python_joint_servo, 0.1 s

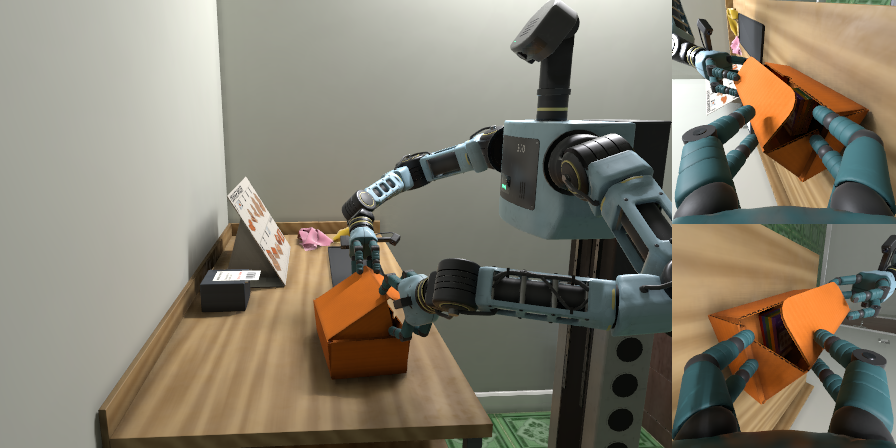R joints 66 47 -86 103 114 -41 -58, 442 -2 120, -2 81 -59, -2 59 81, 61, tips 19 -38 131, 19 39 131, -19 39 131, -19 -38 131. L joints -18 57 4 119 108 -56 -63, 403 190 127, 27 -83 -49, -20 45 -87, 59, tips 19 38 131, 19 -38 131, -19 -37 131, -19 38 131. Torso joints 754. Base. Camera 547 1083 490, -3 -98 -22, -100 4 -1
right.servo_j([1.150, 0.819, -1.499, 1.802, 1.995, -0.715, -1.007])
right.gripper.move(0.061)
right.move_thumb(0.019, -0.038, 0.131)
right.move_index(0.019, 0.039, 0.131)
right.move_middle(-0.019, 0.039, 0.131)
right.move_ring(-0.019, -0.038, 0.131)
left.servo_j([-0.318, 1.003, 0.061, 2.083, 1.886, -0.980, -1.105])
left.gripper.move(0.059)
left.move_thumb(0.019, 0.038, 0.131)
left.move_index(0.019, -0.038, 0.131)
left.move_middle(-0.019, -0.037, 0.131)
left.move_ring(-0.019, 0.038, 0.131)
torso.move(0.754)
base.move(0.000, 0.000, 0.000)

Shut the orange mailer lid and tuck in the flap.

right.servo_j([1.193, 0.785, -1.536, 1.786, 1.932, -0.742, -0.941])
right.move_middle(-0.019, 0.037, 0.131)
left.servo_j([-0.637, 1.012, 0.140, 2.340, 1.612, -0.709, -0.794])
left.move_index(0.019, -0.037, 0.131)
left.move_middle(-0.019, -0.036, 0.131)
left.move_ring(-0.019, 0.039, 0.131)
